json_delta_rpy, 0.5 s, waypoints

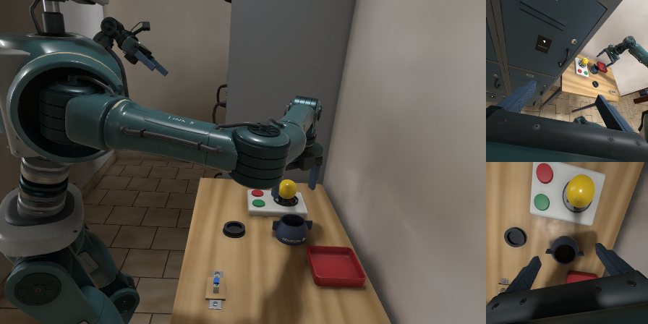R 531 -191 986, 5 7 -100, 100 2 6, 101. L 308 366 1190, 60 -58 -55, -51 -81 29, 110. Base. Camera 67 -835 1386, 40 83 -40, 91 -41 7

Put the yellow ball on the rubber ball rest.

{"right": {"position": {"x": 20.4, "y": 68.7, "z": -2.5}, "rotation": {"roll": 13.1, "pitch": -0.1, "yaw": -51.9}}, "left": {"position": {"x": 0.4, "y": -0.3, "z": -0.5}}, "base": {"forward": -0.3, "left": -0.1, "turn_left": 0.0}}
